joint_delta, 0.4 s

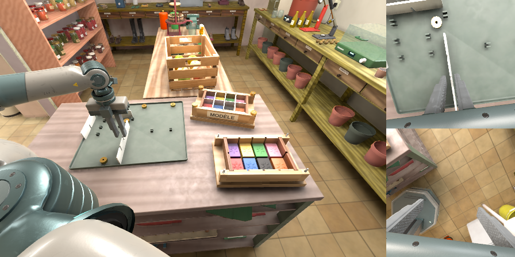R joints 101 73 -88 130 -79 97 -123, 432 -378 1031, 0 0 -100, 0 -100 0, 128. L joints 96 100 -101 122 -94 86 62, 352 568 912, 0 0 -100, 64 -77 0, 20. Torso joints 694. Base. Head 34 45. Camera 120 47 1423, 59 40 -70, 56 -83 0

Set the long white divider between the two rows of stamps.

R497501498501496497500500 L527494415493466452505500 T503 B500500500
